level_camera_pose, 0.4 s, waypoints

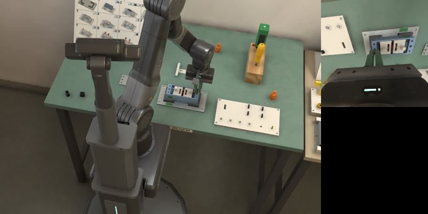R 182 1343 1094, 0 100 0, -98 0 21, 5. Base. Camera 1432, 1 80 60, 100 -2 0
R546836523500600500402500521005 B500500500

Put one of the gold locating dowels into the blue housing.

R546837524500600500402500521000
